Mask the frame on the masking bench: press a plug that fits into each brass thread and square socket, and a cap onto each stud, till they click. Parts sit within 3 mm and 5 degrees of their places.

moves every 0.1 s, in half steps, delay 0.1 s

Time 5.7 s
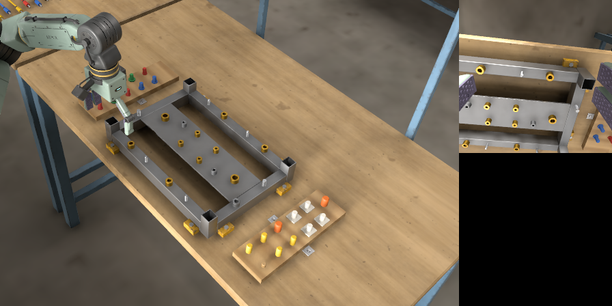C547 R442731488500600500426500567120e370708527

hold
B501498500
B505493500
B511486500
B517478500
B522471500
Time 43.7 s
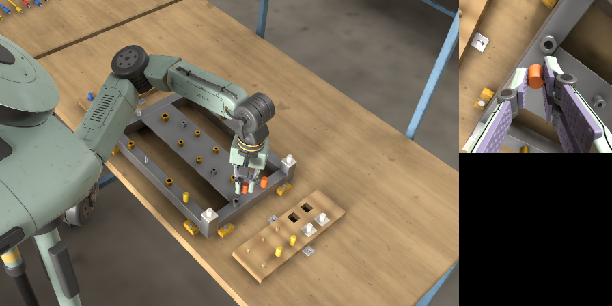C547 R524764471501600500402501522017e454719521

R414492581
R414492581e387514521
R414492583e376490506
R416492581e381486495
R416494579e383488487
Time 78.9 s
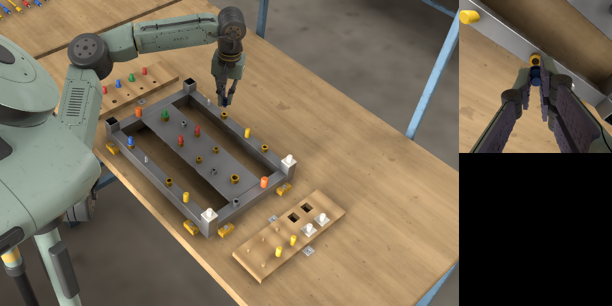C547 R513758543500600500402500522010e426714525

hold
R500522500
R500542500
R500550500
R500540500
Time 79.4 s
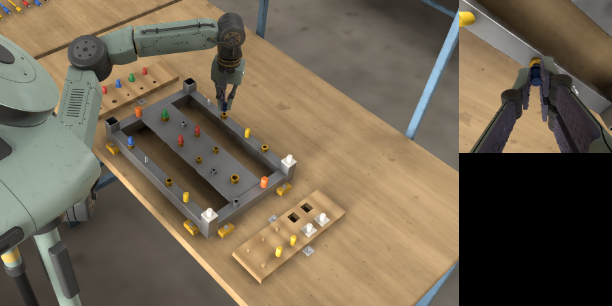C547 R513763543500600500403500522010e425716526

R500536500
R500534500
R500530500e496508502
hold
hold
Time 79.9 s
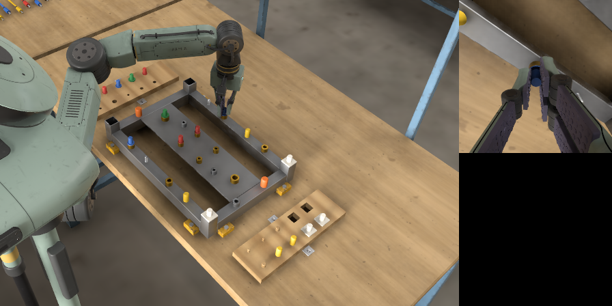C547 R513767543501600501402501522009e424719527

R500516500
R500504500498500502512
R500500498
hold
hold
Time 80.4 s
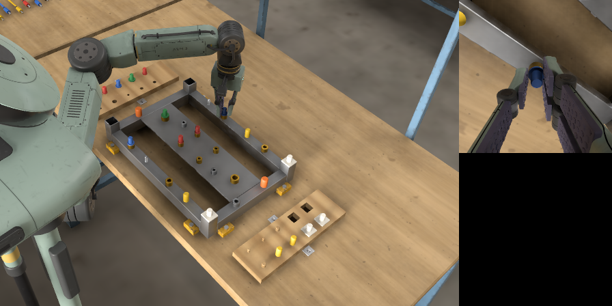C547 R513768543500600500402500522020e425719527

R500494502500500500505
R500474502
R496452504
R474448522e483476491
R445464542e461484493
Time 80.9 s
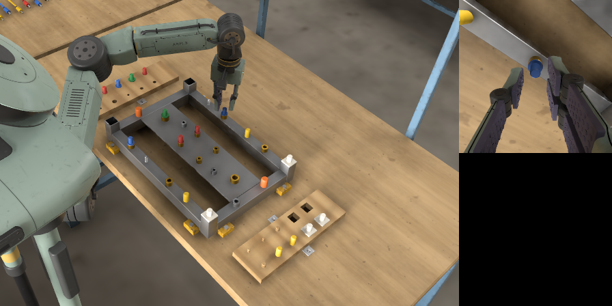C547 R512761543500600500403500522027e425717526

R425486562e444498496
R415500571e440508499
R413508571e442512499
R411510571e444512496
R411510573e450512496
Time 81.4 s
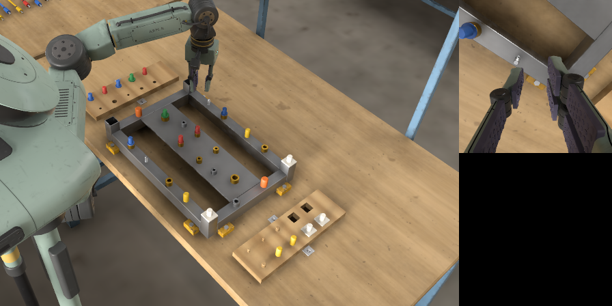C547 R492759560500600500402500522027e412716525

R411508573e456512495
R413508571e461512495
R411510571e466514497
R413510571e472512496
R413510571e478510498
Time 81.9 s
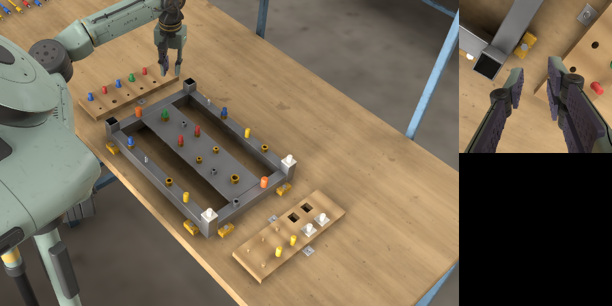C547 R469761579500600500402500522027e401720524

R417510569e484510497
R421516564e488514501
R440524549e490514501
R460528533
R481518516
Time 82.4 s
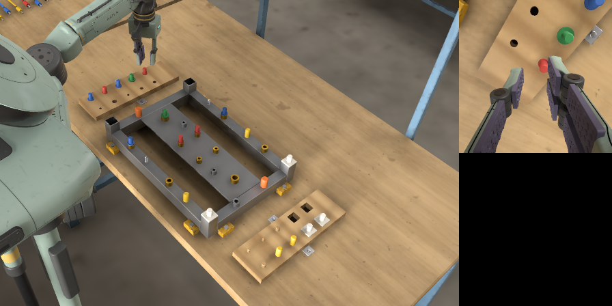C547 R450765594500600499402500522027e397723524

R496506504
hold
hold
R500522500
R500544500
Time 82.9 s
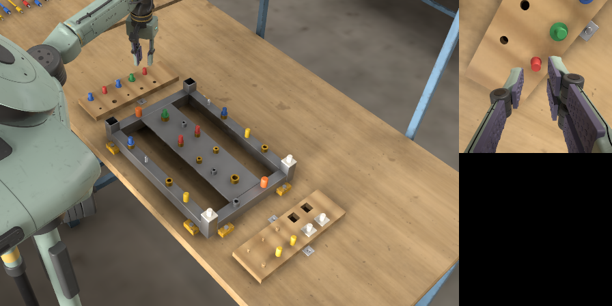C547 R449767595500600500402500522027e396724524

R500550500
R500536500500500500473
R500520500
hold
hold
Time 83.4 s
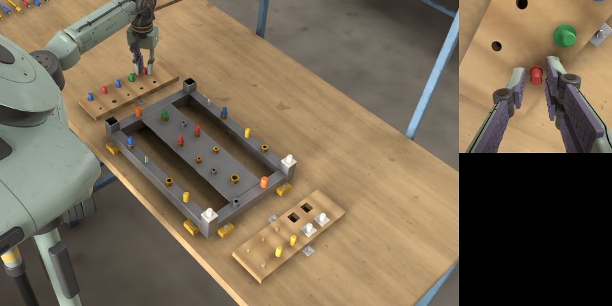C547 R449776595500600500402500522019e394729525

R500500500
hold
hold
hold
hold
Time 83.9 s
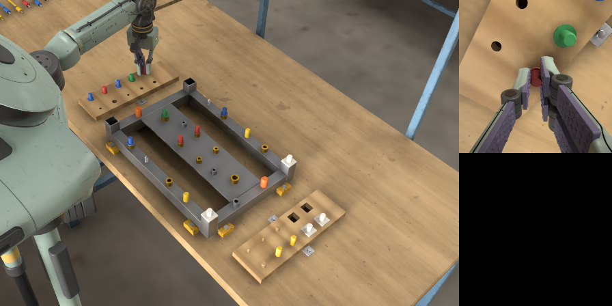C547 R449776595500600500402500522010e394730525

R500476500
R502450498e508468493
R514436479
R530442453
R549458428
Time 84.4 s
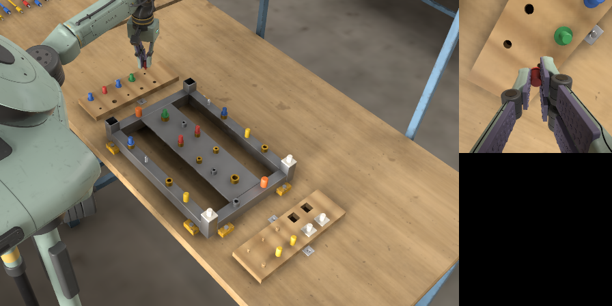C547 R451767592500600500402500522010e395725524

R559474413e487480489
R563486407e489480489
R563490405e495484492
R565490405e502488496
R565490405e508488499
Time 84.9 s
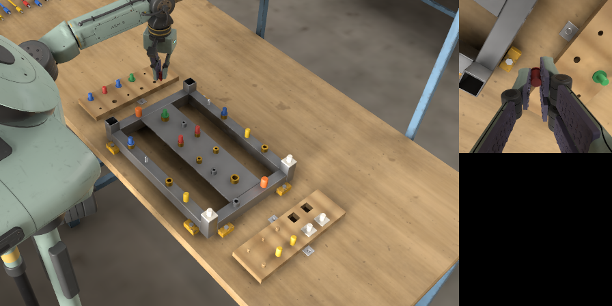C547 R466761570499600501402499522010e392719521

R565490405e516484501
R565490405e522482500
R565490405e526482502
R565490405e532482504
R567488403e538480503
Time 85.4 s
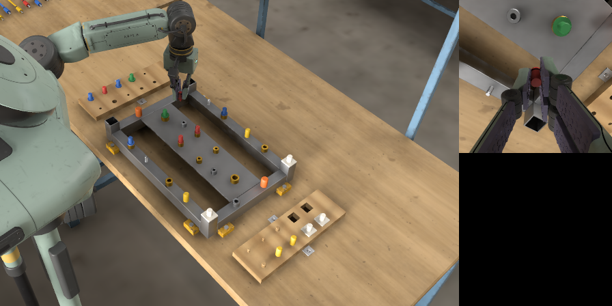C547 R482758545500600501402499522010e396715521

R565490405e544480503
R565490405e548478502
R565490405e559494511
R561494409e564512517
R558500417e561508511
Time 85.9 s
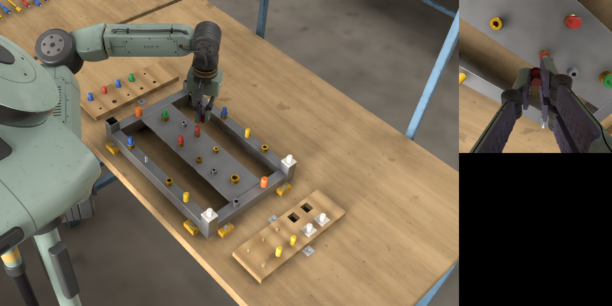C547 R499755520500600501402499522010e408710522

R545510434e548500504
R529518456e530498502
R514516477
hold
hold
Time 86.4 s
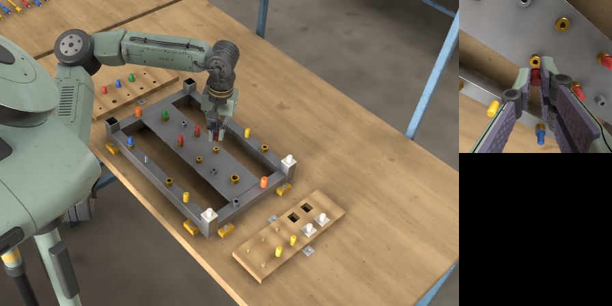C547 R507758508500600500402500522010e419711523

hold
hold
R500520500
R500540500
R500546500
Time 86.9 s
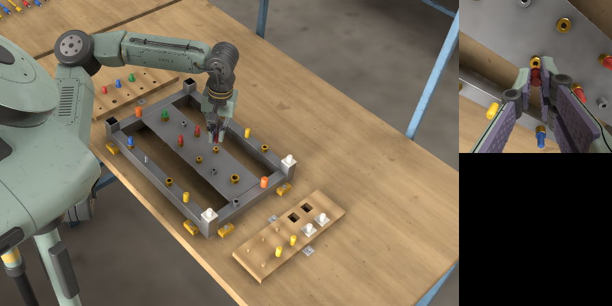C547 R507761508500600500402500522010e419711524

R500538500
R500534500
R500532500
R500528500
hold
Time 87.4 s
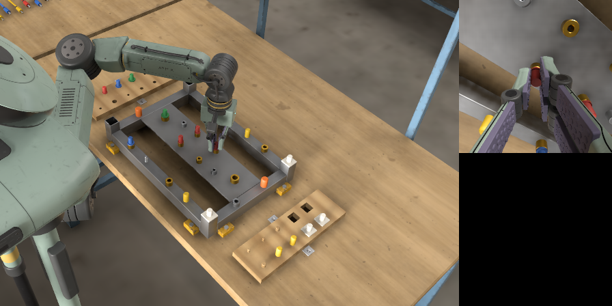C547 R507767508501600501402500522010e419715525

hold
R500514500e498500500
R500502500498500502512e498494498
R500500500
hold
hold
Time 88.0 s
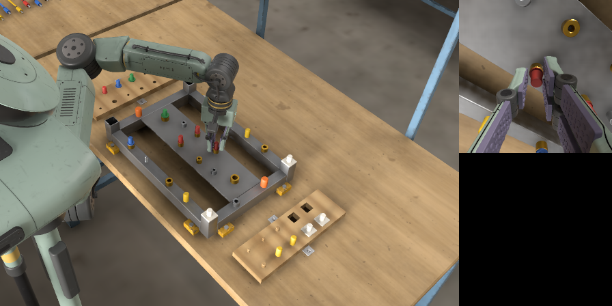C547 R507768508500600500402500522021e419715525

R500494500500500500506
R500472500
R504452496
R526452474
R550466452e566500499
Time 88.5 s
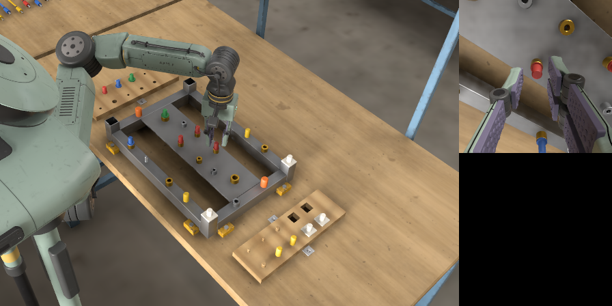C547 R508761507500600500402500522028e420713524

R569488432e588510499
R576504424e594502491
R582510419e597490480
R582512419
R582512419
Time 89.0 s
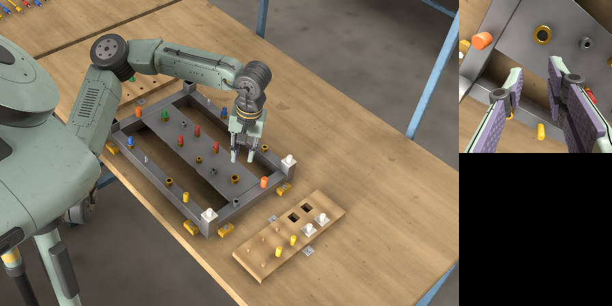C547 R526759489499600500402499522028e441712522

R582512419e600516470
R582512419e602528466
R580512422
R582512421
R580512422
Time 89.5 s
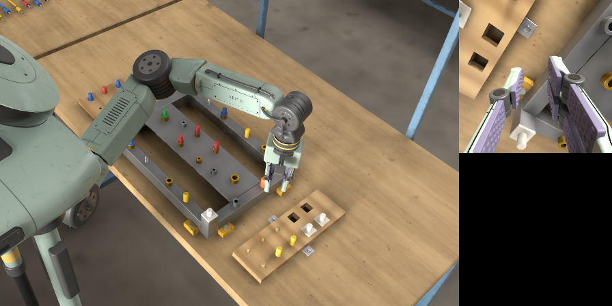C547 R548762468499600500402499522028e468715513

R576512424e577506438
R573514428e569504436
R558516445
R541518461
R523514480
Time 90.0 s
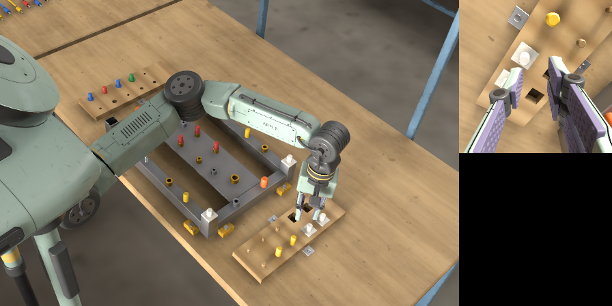C547 R565766450499600500402499522028e488717497

R508506495
hold
R500500502500500498500
R500504500
R500522502
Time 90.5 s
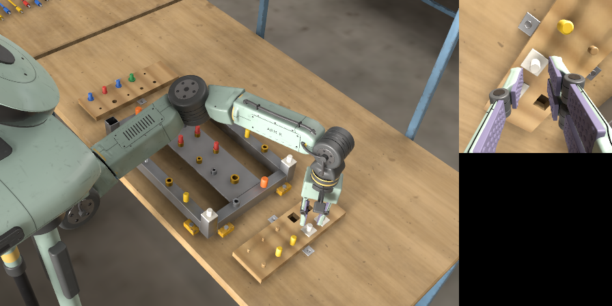C547 R567767449500600500402500522028e490719494

R502542502
R502546502
R500536500500500500472
R500518500
R500508500
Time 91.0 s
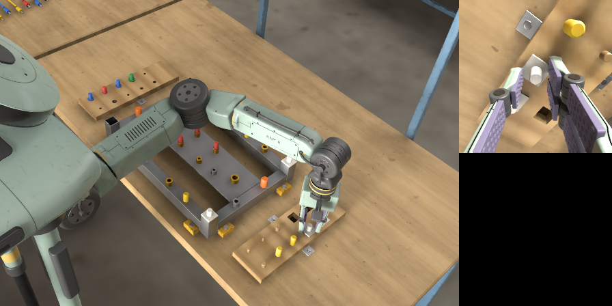C547 R567776449500600500402500522026e491723496

Re498496500
hold
hold
hold
hold
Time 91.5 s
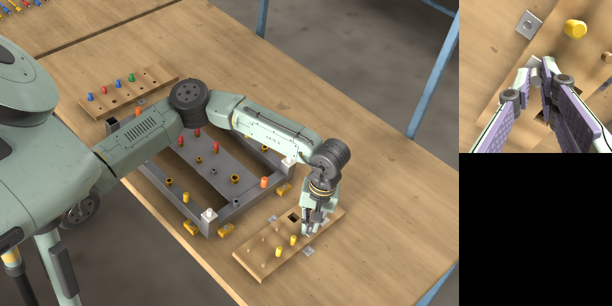C547 R567776449500600500402500522012e490723496

hold
R500476500
R498452502
R489432517e484466501
R477432536e469464516
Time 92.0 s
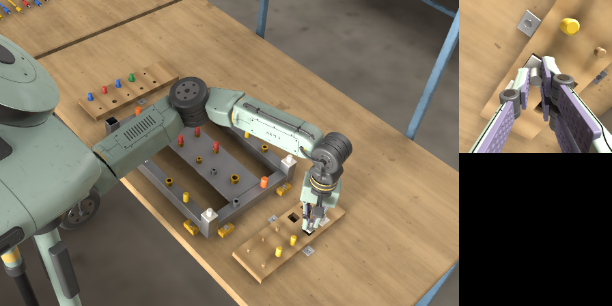C547 R567770449500600500402500522012e490721496

R461446561e451472538
R446466580e440484553
R439480591e427492562
R437488593e422496560
R439492591e426498552
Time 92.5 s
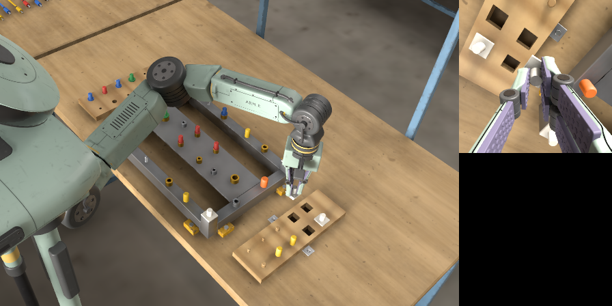C547 R553759470501600500402501522012e473714509

R439494595e423502548
R439492595e423504544
R437492595e423504540
R439492593e424504534
R437494593e424506530
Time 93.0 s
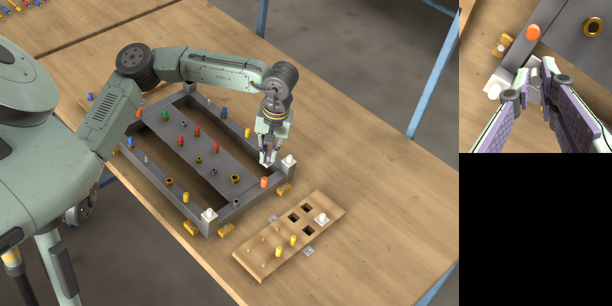C547 R539757492501600500402501522012e457715519

R437494593e426508526
R439492593e429508522
R439492593e433510517
R439492593e437508513
R439492593e438506509
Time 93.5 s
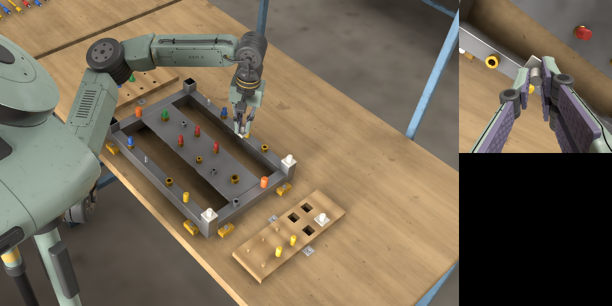C547 R523755516500600500402500522012e438717525

R439492593e444504506
R439494593e446506504
R439494593e452506504
R437492593e456506501
R439492593e460504499
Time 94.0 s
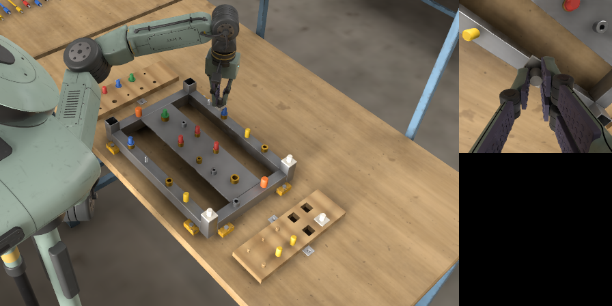C547 R505753543500600500402500522012e421719527

R439492593e468504498
R441492591e476502500
R443494587e480502500
R444496583e486502499
R455504568e490504499
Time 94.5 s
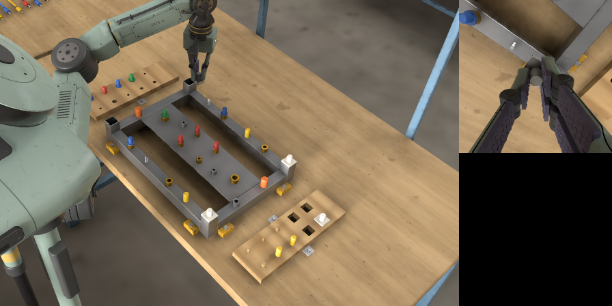C547 R491751564500600499402500522012e415720527

R468510549e494504500
R484508525
hold
hold
hold
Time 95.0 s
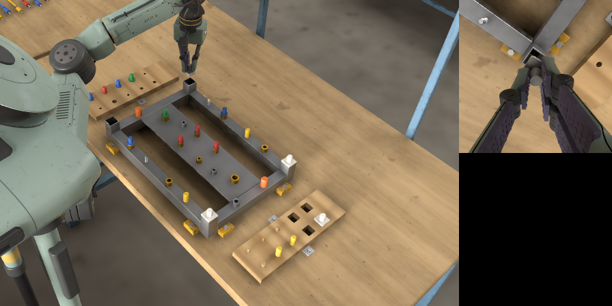C547 R486753573500600500402500522012e413721527

R500524502e492504501
R500548502e484504499
R500556502e486508501
R500544500e486512501
R500536500e490516503
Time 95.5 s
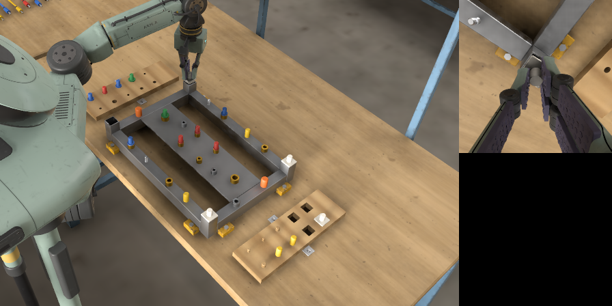C547 R486761573500600500402500522012e411722527

R500534500e490518503
R500530500e494514502
hold
hold
R498514504
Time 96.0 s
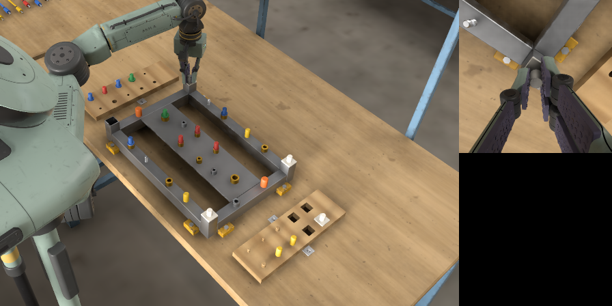C547 R486764573501600501402500522011e410724527

R498504504498500502512
R498500504
R500500502500500500500
hold
R502498500500500500503
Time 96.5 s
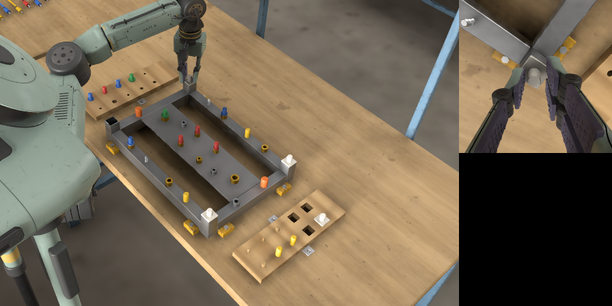C547 R485764573500600500402500522024e410724527

R502476500
R494452502
R465454511
R429478520e453490488
R404504530e433500485
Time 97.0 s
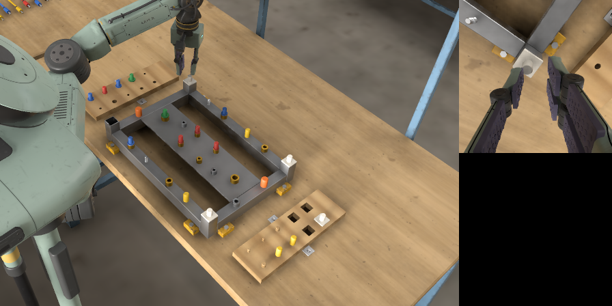C547 R481756574500600500402500522027e411721527

R396518530e427508484
R394526532e429516483
R392528532
R394528530
R402528528
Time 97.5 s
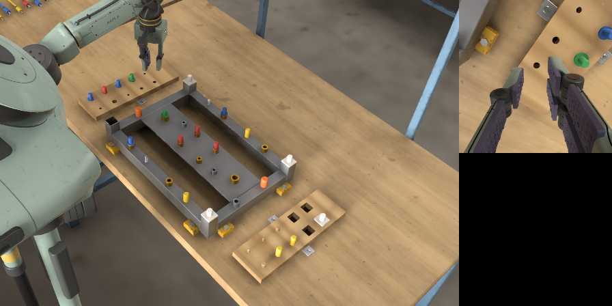C547 R454761583500600500403500522027e393723523

R425528522e461512485
R445526516
R475514508
R490506503
hold
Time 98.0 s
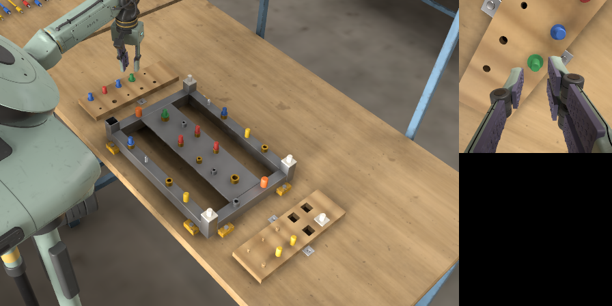C547 R439767587500600500402500522027e383727519

hold
R502522500
R502544500
R500548500
R500534500500500500474
R500520500
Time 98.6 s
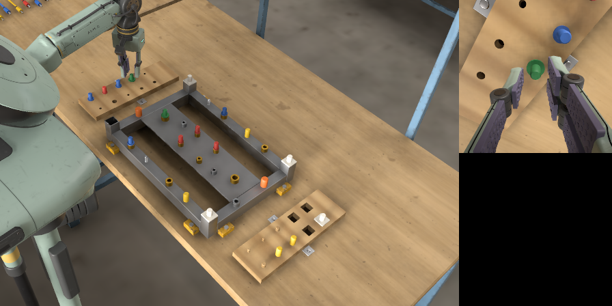C547 R439774587500600500402500522027e382731520

hold
hold
R500500500
hold
hold
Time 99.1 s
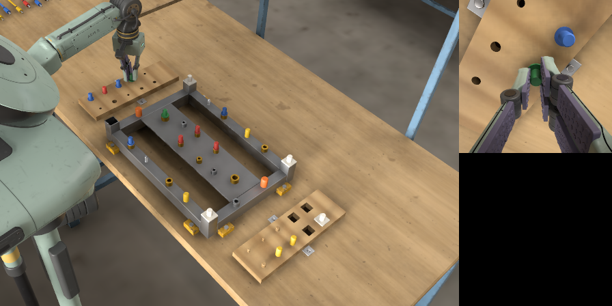C547 R439776587500600500403500522011e381732520

hold
hold
R500476500
R502452498e506470496
R509428487
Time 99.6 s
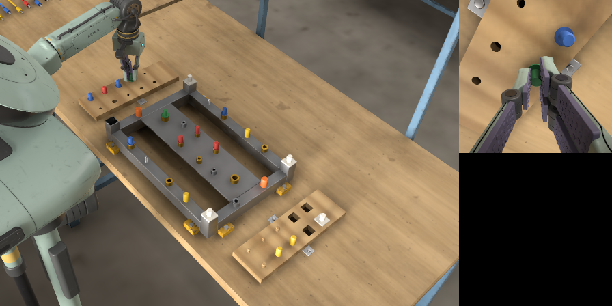C547 R439773587500600500402500522010e382730520

R520426472
R538436451
R553454432e501472492
R564472419e499476492
R568486415e502486496
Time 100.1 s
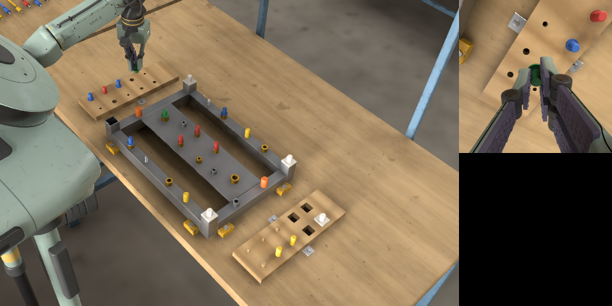C547 R446759578500600500403500522010e383723518

R568496415e506490500
R569498412e510490501
R567498413e516490505
R569500412e523488506
R569500412e527486508
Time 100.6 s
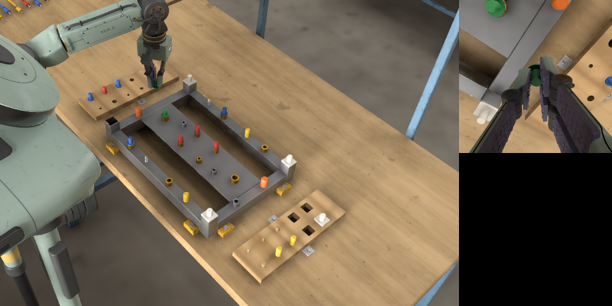C547 R464757555500600501402499522010e385719518

R569500412e535484509
R568498415e539482509
R569498412
R568498415
R567500413e555480510
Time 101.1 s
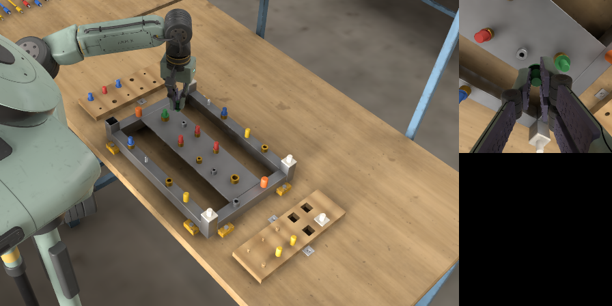C547 R481756533499600500402499522010e394715520

R568498415e559476505
R569498412e567476505
R569498412e575496512
R567498413e581508516
R568500415
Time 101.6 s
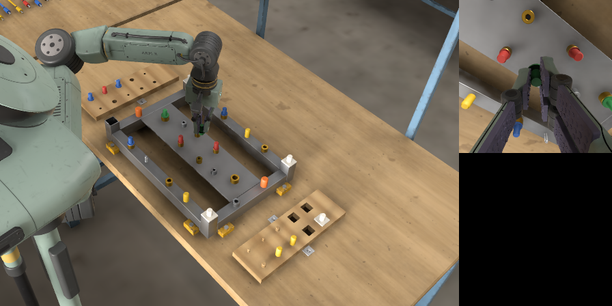C547 R499756510499600500402499522010e411710522

R568500415
R564500419e591510503
R560500421e588516501
R549508438
R533512457
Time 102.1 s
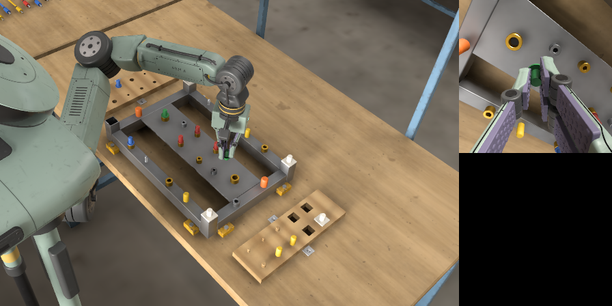C547 R516756488500600500403500522010e434711523

R518508477
hold
R500500500
hold
hold
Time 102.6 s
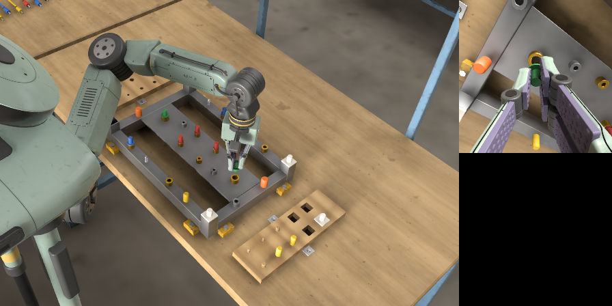C547 R520757483500600500402500522010e440711522

hold
R500524500
R500546500
R500552500
R500540498
